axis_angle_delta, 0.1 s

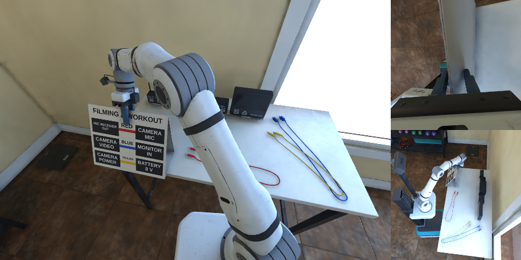R 458 453 1049, -35 5 -93, 93 -13 -36, 33. Base. Camera 2 155 1520, 66 4 -75, 6 -100 0

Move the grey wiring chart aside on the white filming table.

position: -0.1 -0.1 0.0; gripper: 6.6
base: 0.0 0.0 0.0
